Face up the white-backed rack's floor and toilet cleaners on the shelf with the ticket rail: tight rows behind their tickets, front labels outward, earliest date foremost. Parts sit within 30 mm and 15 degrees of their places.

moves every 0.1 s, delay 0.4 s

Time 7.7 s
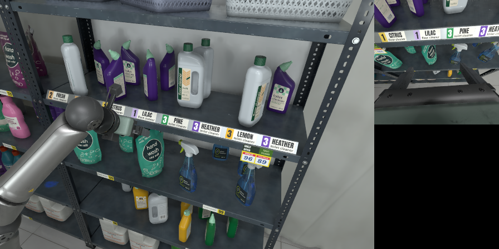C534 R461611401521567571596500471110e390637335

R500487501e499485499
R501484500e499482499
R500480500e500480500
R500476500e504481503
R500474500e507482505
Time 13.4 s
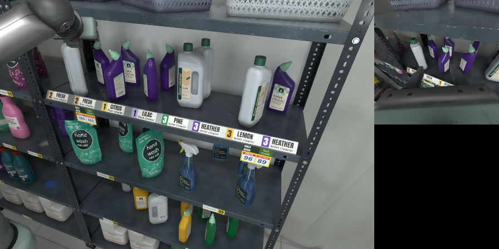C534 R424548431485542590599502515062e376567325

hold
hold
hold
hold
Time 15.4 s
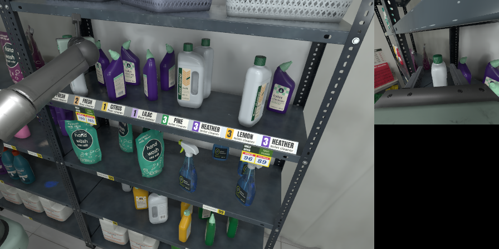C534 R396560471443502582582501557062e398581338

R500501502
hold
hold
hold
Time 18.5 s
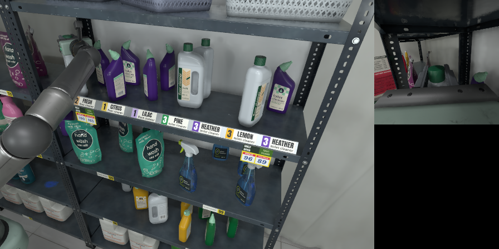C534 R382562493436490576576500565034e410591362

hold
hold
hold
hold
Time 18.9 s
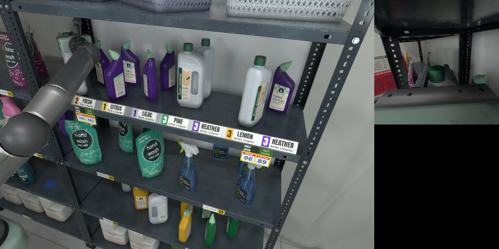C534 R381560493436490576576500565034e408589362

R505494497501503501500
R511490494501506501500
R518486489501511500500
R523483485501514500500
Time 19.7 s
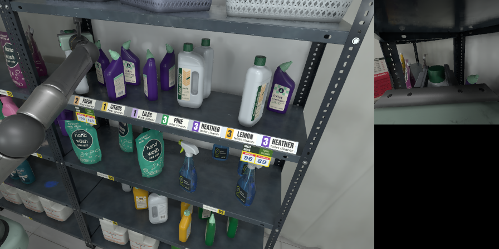C534 R387556491443489582582500557034e407587357

R525488470500516501500
R526487470500517500500
R529488472501517500500
R530491475501516500500
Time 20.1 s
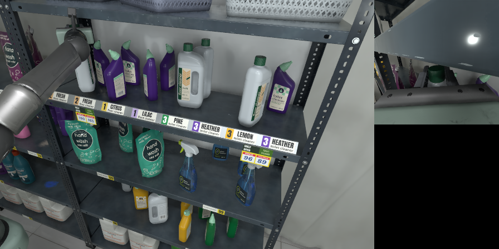C534 R398549482465490593594499535034e399581342

R532494480501515500500
R533497484501516499500
R536500489501516499500
R537502492501516500500
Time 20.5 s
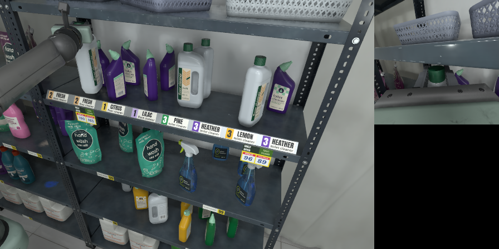C534 R411545469490490599600500510034e387576329

R538504496502517499500
R539506499502518499500
R537507501502519500500
R533505501501519500500
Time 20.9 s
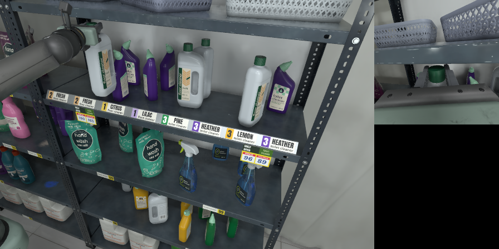C534 R426544462514490599599500486034e380573325

R531504501501518500500e499494518
R529504501501518499500e501495519
R527505501502519499500
R522505502502519499500
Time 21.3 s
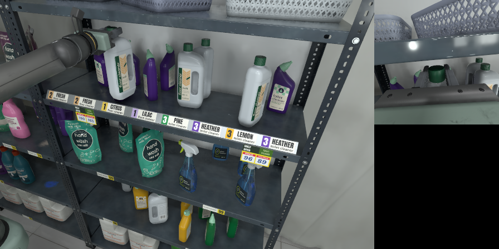C534 R444548462541488591591500459034e380572329

R519508502501518500500
R517509501500518500500
R514509502499519500500e496495531
R512509503499519501500e503500530
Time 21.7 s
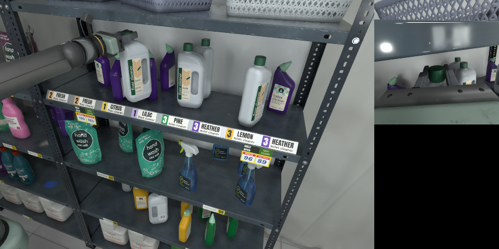C534 R457550462565487575576500435034e380569337

R509509504500517501500e509503528
R507507504500515501500e513506525
R505507504500512501500
R503507504500508500500
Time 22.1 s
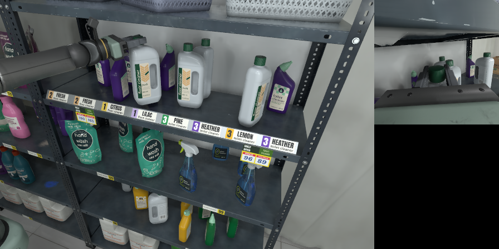C534 R465555463583487554554500416034e376566350

R501506502
R499505500
R499502499
R499500500
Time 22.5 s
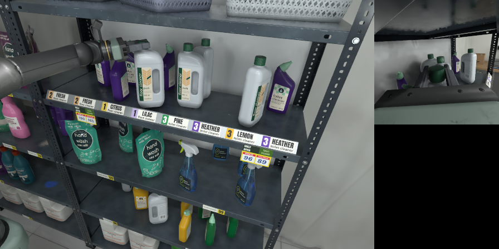C534 R469559465594490533533500406034e381569361

hold
hold
hold
R500499500
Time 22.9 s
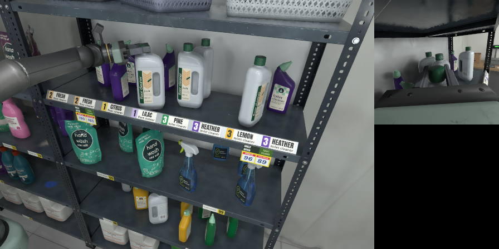C534 R469562465595490530531500405034e382569363

hold
hold
hold
R500500499500500500522
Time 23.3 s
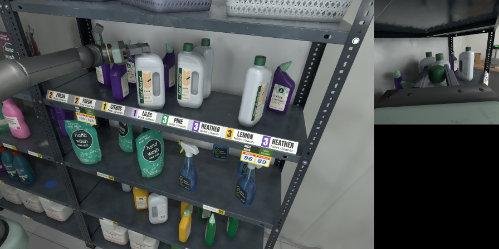C534 R469562465595489530531500405034e382569363

hold
hold
hold
R500499500
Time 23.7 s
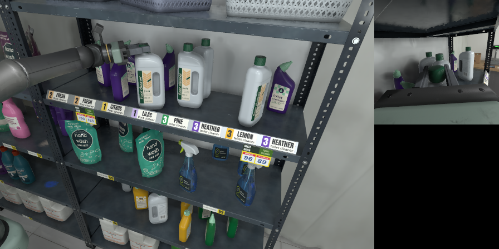C534 R469562465595489530531500405034e382569363

R500497500
R498497499
R491499497
R483500495
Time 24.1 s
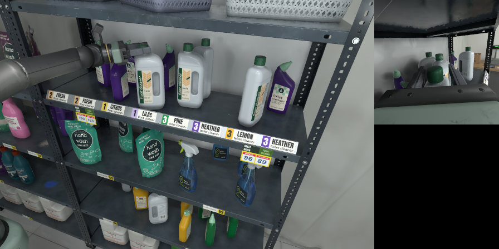C534 R469562465595489530531500405056e382569363

R479502494499500500500
R475502495500501500506
R469502499502502501500e477491499
R462501506504502502500e480493503
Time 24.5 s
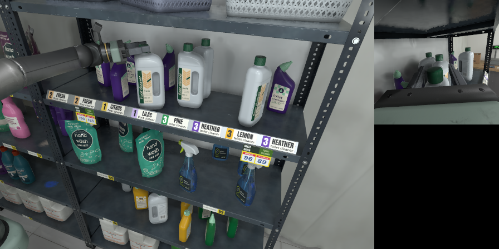C534 R468561464595489530531500405056e380568362

R458501513507502504500e486496508
R456501518508502506500e493499512
R455501521508502507500e497500513
R455501521508500507500e498500513
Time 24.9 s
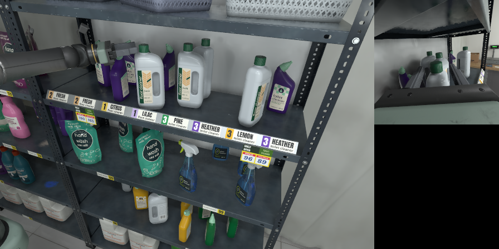C534 R456562462595489529529501404062e370564360

R454502521508498508500e496500510
R453502519507496510500e494499507
R451502518506493511500e490498502
R451503514506490510500e486496495
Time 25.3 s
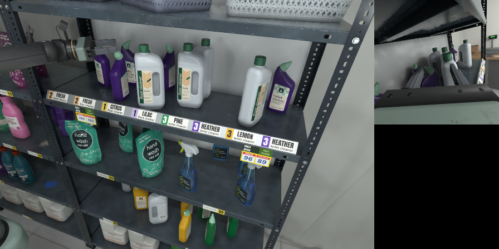C534 R436562469597495526526514405062e365563365

R450502510505488510500e486495488
R450502507503487510500e498498485
R452502504502486508500
R458501502502487507500
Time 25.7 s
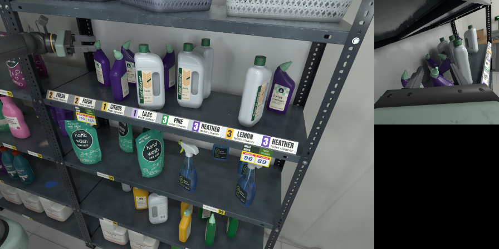C534 R414563477595506532529528409062e362562368

R469499500502491505500
R480500501501494503500
R491500500
hold
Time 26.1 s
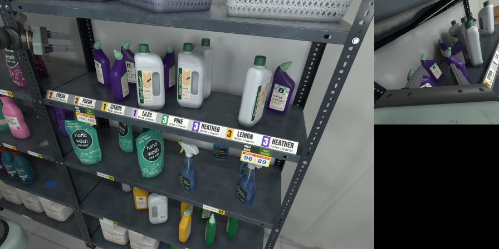C534 R392565479585517550542538417062e361561362

hold
hold
hold
R500500501
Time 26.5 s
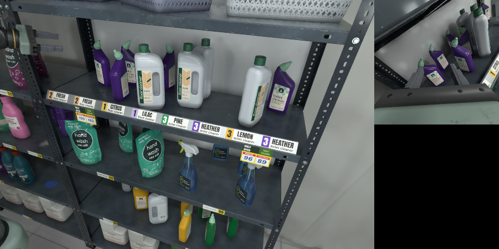C534 R382564479578521559547542422062e366563360

hold
R500500501
hold
hold
hold
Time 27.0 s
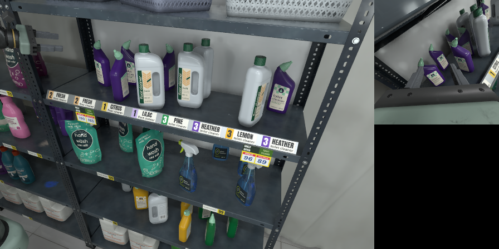C534 R382564479578521559547542422062e366563360

B500496500
B501487500
B501476500
B500466500
B500458500
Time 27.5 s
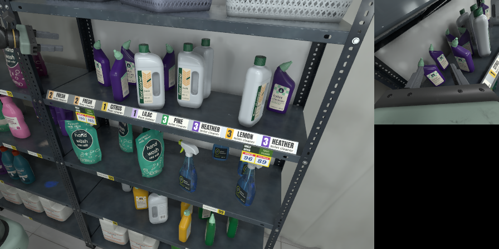C534 R382564479578521559547542422062e366563360

B500450500
B500444500
B500439501
B501436501
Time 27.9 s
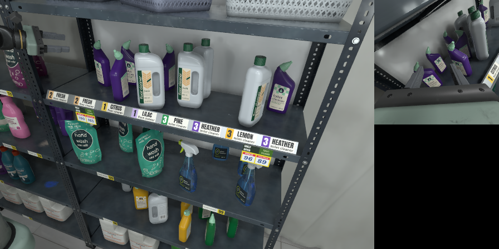C534 R391564476578520559547542422062e375563357

B501435500
B500435500
B500438500
B500442500
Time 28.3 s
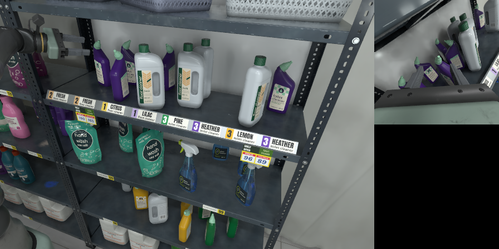C534 R414564468578521559547542422062e398563349

B500447500
B500454500
B500463500
B500472500
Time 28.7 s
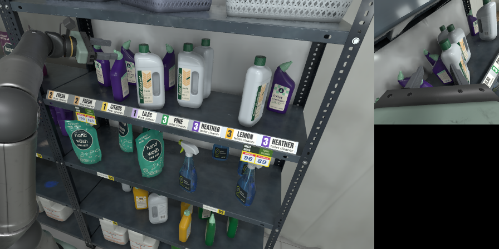C534 R442564459578521559547542422062e426563339

B500482501
B500492501
hold
hold
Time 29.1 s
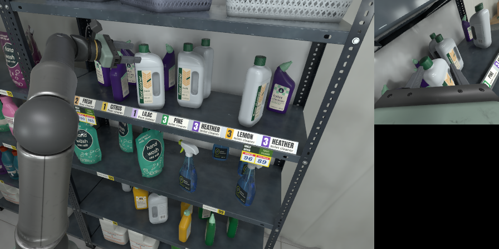C534 R462564451578521559547542422062e446563332

hold
hold
hold
R491501505500497501500
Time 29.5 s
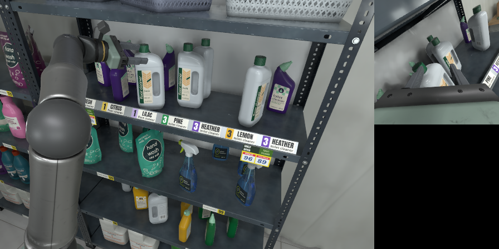C534 R466564450578521559548542423062e450563331

R481501511500494502500
R469502518500491504500
R461504524500488505500
R459504528500487505500e487498511
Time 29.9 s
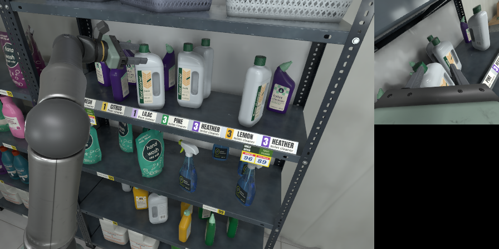C534 R465564450578521559548542423062e450563331

R459504530499486505500e484497513
R457505532499486504500
R457505535500486504500
R459504534500487504500e489502522
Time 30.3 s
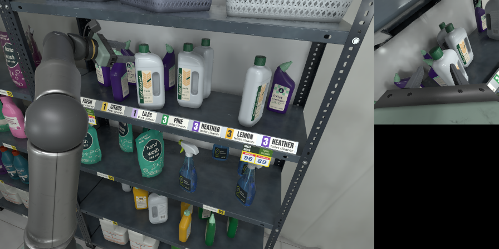C534 R450566459566525570557545431062e448562334

R462504533501488504500
R465505535501489503500
R466506538501490502500
R467506542501490502500
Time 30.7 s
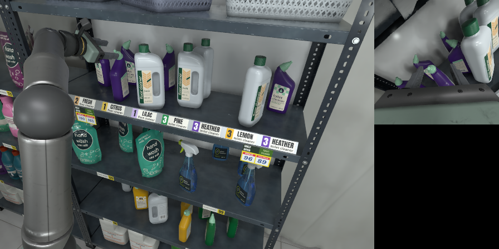C534 R431567473549530582567548443062e440561341

R468505544501490502500
R471506545502490502500
R473505544502491502500
R479504535502493501500
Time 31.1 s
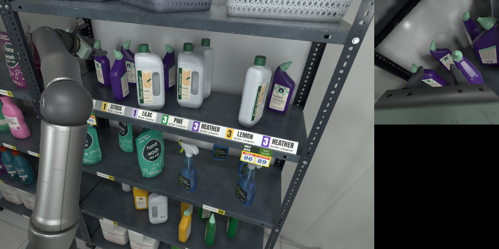C534 R415570488534531589573552455062e441566357

R485503525501494501500
R492500513
R498500505501499500500
hold
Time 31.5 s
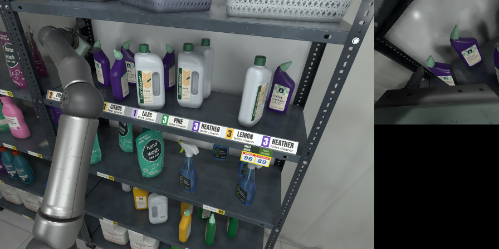C534 R401572507520530593576555466062e439576378

hold
R504502508
R507503517
R508505525
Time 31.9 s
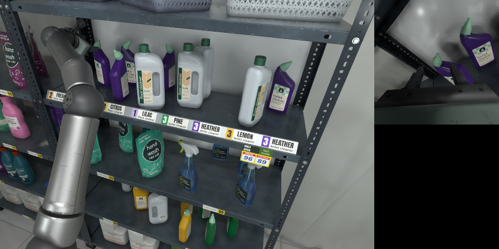C534 R398573512516529594577555470062e437580385

R507506526
R505508524
R503508519
R500505511
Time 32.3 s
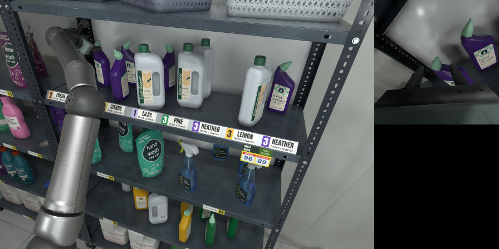C534 R400573517516529594577555470062e436582387

R500503505
hold
R500501501
R499500500500501500460
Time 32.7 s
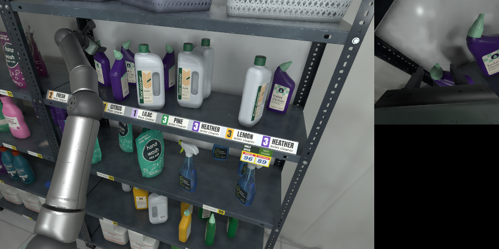C534 R401577527516530594577555470062e432589396

R499500500500501500460
R500500500500500500460
R501500500500500500490
R501499500500500500490
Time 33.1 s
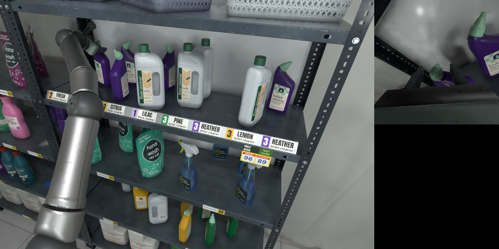C534 R401577528516529594577555470062e431591397

R501494500500500500490
R501490500
R499490499
hold
